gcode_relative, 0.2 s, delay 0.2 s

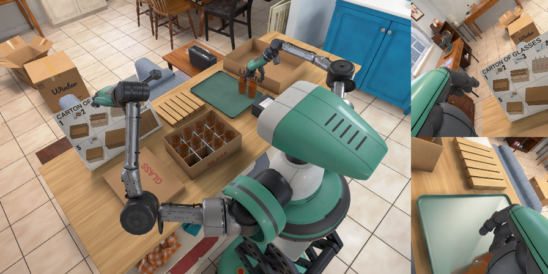R 559 -428 153, -1 0 -100, 70 72 0, 45, tips 15 6 124, 14 88 126, 6 44 74, -10 41 66, -21 39 60. L 525 307 455, 27 5 -96, -95 -17 -27, 96, tips 15 12 123, 21 -106 124, 4 -106 125, -13 -107 122, -28 -104 102. Base. Camera -150 498 1029, 51 -41 -75, -67 -74 -5

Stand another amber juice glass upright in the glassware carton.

T1 G91 G1 X6.2 Y-17.1 Z0.7 A0.0 B0.0 C0.0 S44.7
